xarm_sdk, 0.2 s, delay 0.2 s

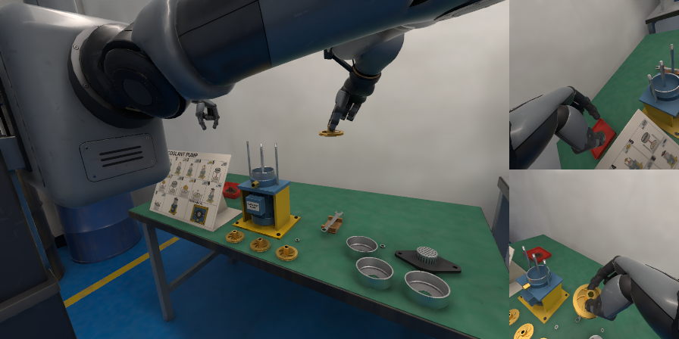R 549 -257 380, -11 39 -91, 96 26 0, 5, tips 16 31 123, 25 61 125, 6 45 63, -14 43 56. L 552 254 381, 1 0 -100, -97 26 -1, 13, tips 17 -26 124, 25 -66 125, 6 -44 75, -13 -40 67. Base. Camera -94 -499 456, 74 61 -27, 62 -78 -8
right.set_servo_cartesian([549.5, -257.2, 380.4, -179.7, -24.2, 105.2])
right.set_gripper_position(46)
right.move_thumb(16.1, 31.2, 123.5)
right.move_index(24.7, 60.8, 124.7)
right.move_middle(5.6, 45.0, 63.2)
right.move_ring(-13.6, 43.1, 56.3)
left.set_servo_cartesian([551.9, 254.2, 380.6, -179.7, 0.3, -104.8])
left.set_gripper_position(112)
left.move_thumb(17.2, -25.9, 123.5)
left.move_index(25.2, -66.1, 124.9)
left.move_middle(5.6, -44.1, 74.5)
left.move_ring(-13.1, -40.3, 66.7)
base.move(0.0, 0.0, 0.0)

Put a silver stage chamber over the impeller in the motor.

right.set_servo_cartesian([554.2, -217.4, 379.4, -179.7, -24.2, 115.1])
right.set_gripper_position(0)
right.move_thumb(19.4, 43.4, 120.0)
right.move_index(23.7, 48.6, 120.4)
right.move_middle(5.6, 45.1, 63.2)
right.move_ring(-13.5, 43.2, 56.4)
left.set_servo_cartesian([526.0, 228.1, 365.7, -179.4, -1.2, -103.6])
left.set_gripper_position(108)
left.move_thumb(16.4, -26.0, 123.5)
left.move_index(25.0, -65.7, 124.8)
left.move_middle(5.6, -43.6, 74.0)
left.move_ring(-13.2, -40.3, 66.6)
